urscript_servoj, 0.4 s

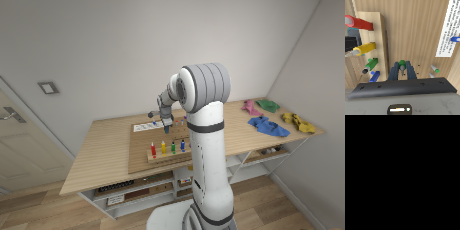R joints -8 20 110 0 50 -90, 537 65 138, 1 0 -100, 99 14 1, 20. Torso joints 494. Base. Camera 8 133 679, 77 -16 -62, -20 -98 0
servoj([-0.1368, 0.3422, 1.9220, -0.0064, 0.8660, -1.5729])
rq_move(209)
set_torso([0.494])
set_base([0.000, 0.000, 0.0000])

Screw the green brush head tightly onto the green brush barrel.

servoj([-0.1207, 0.1597, 2.0806, -0.0053, 0.8932, -2.3517])
rq_move(255)
set_base([0.000, 0.000, 0.0004])
